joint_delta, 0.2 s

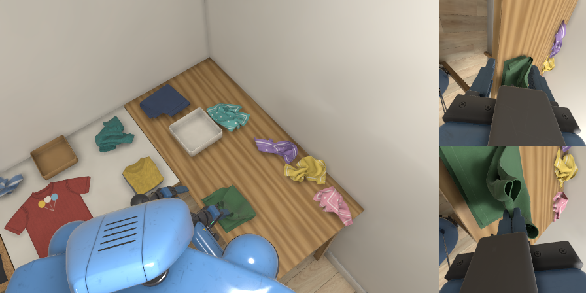R joints -44 -4 107 -47 -102 -7, 421 -106 894, 46 -55 -70, 45 -53 72, 6. L joints 2 -8 107 40 -68 34, 498 96 883, 50 -58 -64, 41 -49 77, 60. Torso joints 713. Base. Camera -149 -208 2378, 52 9 -85, 10 -99 -5

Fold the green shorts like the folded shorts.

R469499460477508548501 B500500500
